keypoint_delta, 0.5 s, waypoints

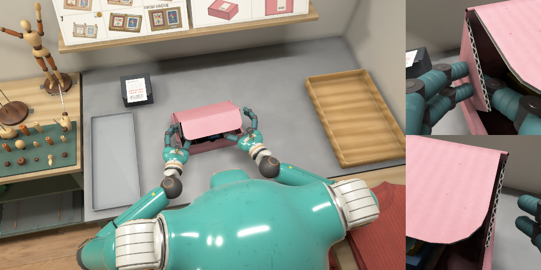R 122 1045 702, -44 11 89, 87 -20 45, 85, tips 0 -51 146, 12 51 146, -12 51 147. L -80 1048 657, 6 10 99, 98 20 -8, 0, tips 0 7 146, 12 -11 147, -12 -6 146. Base. Camera 1944, 0 85 52, 100 -1 0

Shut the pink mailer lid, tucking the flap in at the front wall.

R520496472504499502496501497t500500500i500500500m500500500 L500503501499504500499504500t500481489i500520493m500512494 B499500500
